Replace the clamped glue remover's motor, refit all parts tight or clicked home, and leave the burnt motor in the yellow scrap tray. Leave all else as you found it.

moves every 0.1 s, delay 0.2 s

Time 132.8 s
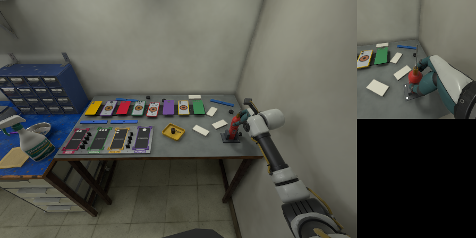C544 R574639392455584531558500582033t515522624i524570625m506571625r491540559l479540553e583621278 E487542

R497498498500544500500t502520495m500491497r499501499l500501499
R497498498500544500500i499493498
R496498498499544499500i499493499r500501499l500501499
R496498499499544499500t502521495
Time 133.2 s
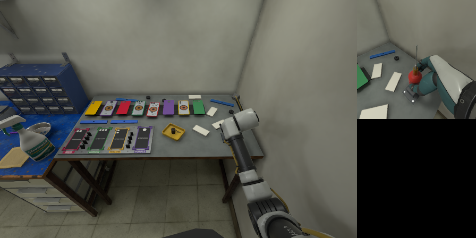C544 R575639392480584551594501535034t514522624i524570625m506572625r490541557l479541551e561628282 E487542

R496498499500543500500t502522494i499492498m500490497r500501499
R497498500500541500500
R497498500500536500500
R497497499500528499500
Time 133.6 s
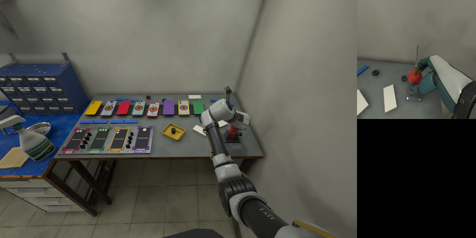C544 R575639392511584553598500480034t514522624i524570625m506572625r490542556l478542551e543621296 E487542

R498497499500519500500t502514497i499495499m500494498
R499497499500511500500t500502500i500499500m500499500
R500497498500502500500t500498500i500502500m500502500
R500498498500492500500t500496500i500504500m500503500
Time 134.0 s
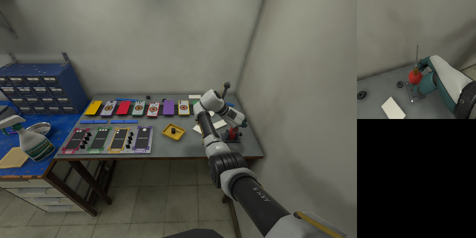C544 R574639391535584542576500436034t514522624i524570625m506572625r490543556l478542551e536607308 E487542

R501499498500482500500m500503500
R502499498500473500500
R502499497500466500500t501499500i500501500r500500503l500499503
R503498497501461500500i500501500r500499503
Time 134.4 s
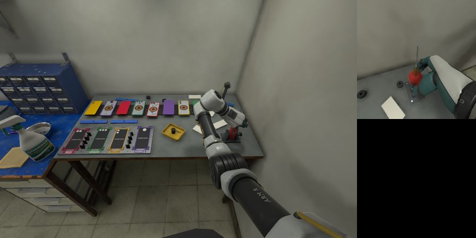C544 R575639391531584545582500443041t514518624i524574625m506575625r490543556l478542551e537610305 E487542

R503498498501458500500t501500500r500498507l501498506
R503498499500457500500r500499504l500499503
R503498500500456500500r500500504
R503497501501456500500r500500502l500500502
